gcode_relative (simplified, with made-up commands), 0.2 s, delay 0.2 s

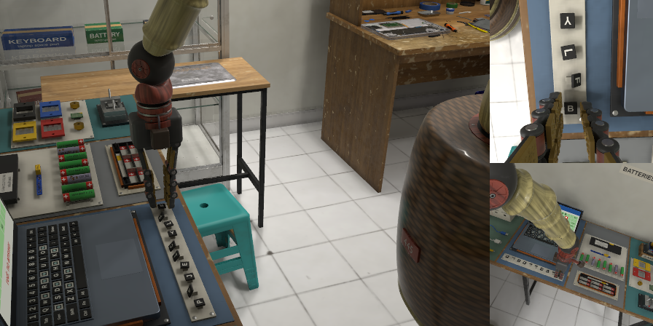R 586 -308 34, 0 0 -100, 99 16 0, 20. Base. Camera 598 672 628, -16 -87 -47, -98 18 1

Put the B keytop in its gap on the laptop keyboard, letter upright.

G91 G1 X-0.3 Y0.1 Z-1.6
